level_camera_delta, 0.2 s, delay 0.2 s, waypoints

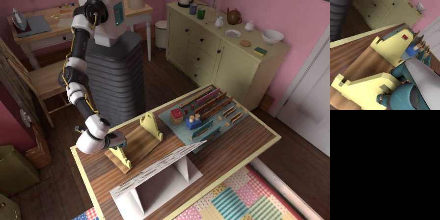R -204 819 506, 2 100 4, 61 -4 79, 5, tips 15 39 125, 20 60 126, 2 59 127, -10 40 66, -22 39 59. Base. Camera 966, 2 74 67, 100 -3 0

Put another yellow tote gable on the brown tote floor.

R500508500500500500495t503535483i500481492m502487494l500500500 B500499500
